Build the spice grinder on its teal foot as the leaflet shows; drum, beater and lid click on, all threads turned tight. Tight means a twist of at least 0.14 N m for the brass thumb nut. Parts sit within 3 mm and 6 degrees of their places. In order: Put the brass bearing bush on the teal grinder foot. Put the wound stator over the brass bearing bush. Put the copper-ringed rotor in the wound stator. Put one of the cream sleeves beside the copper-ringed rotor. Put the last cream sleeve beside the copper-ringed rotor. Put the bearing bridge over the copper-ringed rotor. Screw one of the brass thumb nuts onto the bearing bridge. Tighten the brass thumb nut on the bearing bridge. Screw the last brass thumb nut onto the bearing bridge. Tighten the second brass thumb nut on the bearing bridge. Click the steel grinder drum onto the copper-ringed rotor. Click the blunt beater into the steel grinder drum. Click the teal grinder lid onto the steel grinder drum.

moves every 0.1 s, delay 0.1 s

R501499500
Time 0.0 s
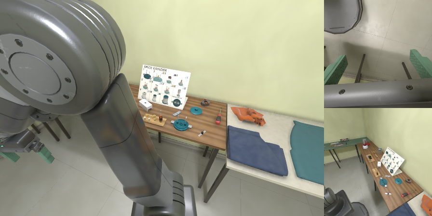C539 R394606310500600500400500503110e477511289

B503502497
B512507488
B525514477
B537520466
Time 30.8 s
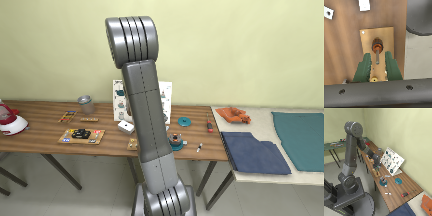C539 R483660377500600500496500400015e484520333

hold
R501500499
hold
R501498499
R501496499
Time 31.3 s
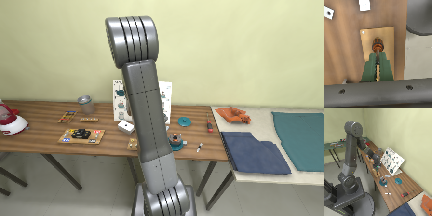C539 R483660377500600500496500400005e484520333

R500492499
R500487499
R503481499
R509473500
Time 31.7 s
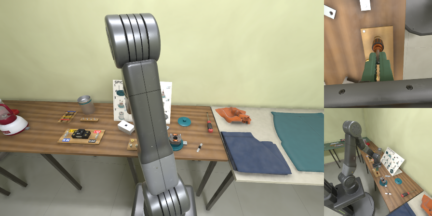C539 R483656377500600500496500400005e486519330

R519468501
R530467502
R538467503
R541468503
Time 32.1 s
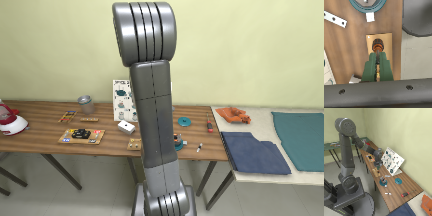C539 R493642378500600500496500400005e493514320

R543473503
R547481503
R545495503
R537513503
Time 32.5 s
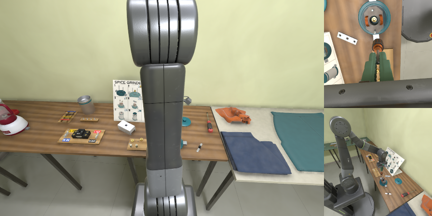C539 R512632380499600500496500400005e501511313

R524526502
R511531501
R502527500
R499519499
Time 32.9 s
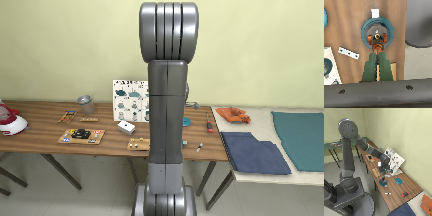C539 R521643381500600499496499400005e504514322

R499511499
R500504499
hold
hold
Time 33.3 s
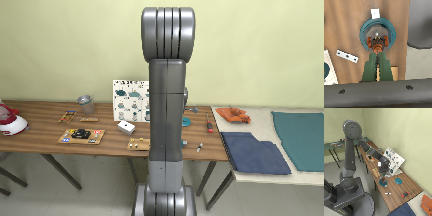C539 R521648381500600500496500400005e504516327

R499503499
R499507500501500500500
R499508500
R499508499
R500509499
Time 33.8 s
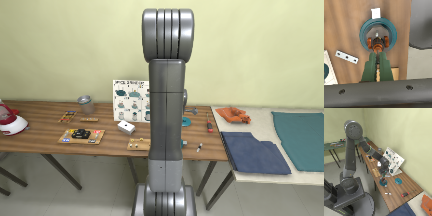C539 R521650381500600500496500400005e504517329

R500510499
R500510499
R500510499
R500508499
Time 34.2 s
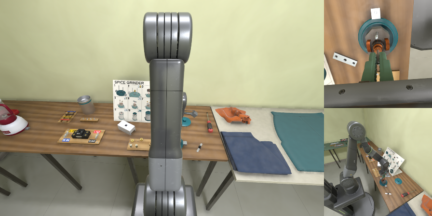C539 R521655381500600500496500400005e504518333

R500506499
R500503499
hold
hold
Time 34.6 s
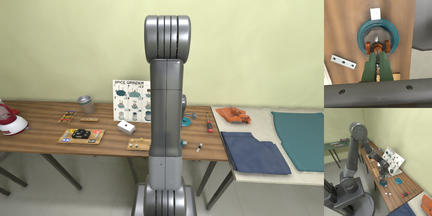C539 R521658381500600500496500400005e504520336

R500500499500500500515
hold
hold
hold
hold
